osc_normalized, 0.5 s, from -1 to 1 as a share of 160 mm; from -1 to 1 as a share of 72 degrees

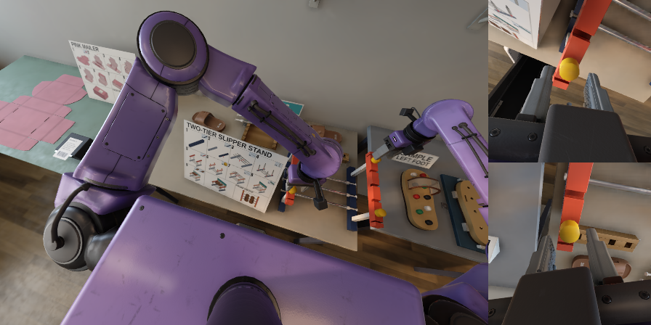R 551 -389 222, 0 0 -100, -38 93 0, 40. L 331 -96 221, 0 0 -100, 24 -97 0, 40. Base. Head 17 63. Camera 110 18 751, 43 13 -89, 30 -96 0

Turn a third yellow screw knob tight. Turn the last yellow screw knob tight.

[-0.001, -0.005, -0.147, 0.000, 0.000, 0.000, 0.15, -0.001, -0.002, -0.145, 0.000, 0.000, 0.000, 0.15, 0.000, 0.000, 0.000, 0.000, 0.000]
